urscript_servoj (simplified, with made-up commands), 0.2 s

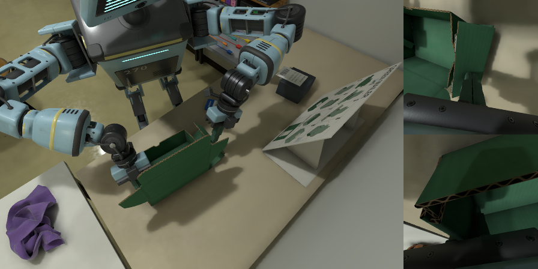R joints 144 35 -124 113 65 -53 79, 577 -150 26, 48 9 -87, -17 98 1, 15. L joints 141 46 -105 113 100 -59 74, 515 130 92, 14 -37 -92, -14 91 -39, 0. Torso joints 275. Base. Camera 885 -43 714, -53 18 -83, 36 93 -3
right: servoj([2.5209, 0.6115, -2.1558, 1.9694, 1.1307, -0.9301, 1.3751])
right: rq_move(219)
left: servoj([2.4532, 0.7998, -1.8339, 1.9728, 1.7437, -1.0318, 1.2996])
left: rq_move(255)
set_torso([0.275])
set_base([0.000, 0.000, 0.0000])

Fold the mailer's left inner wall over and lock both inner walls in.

right: servoj([2.5061, 0.5999, -2.1624, 1.9676, 1.0921, -0.9364, 1.4118])
right: rq_move(224)
left: servoj([2.5279, 0.6236, -1.8413, 1.8911, 1.7763, -1.1254, 1.3868])
left: rq_move(162)
set_torso([0.273])
set_base([0.000, 0.000, -0.0002])
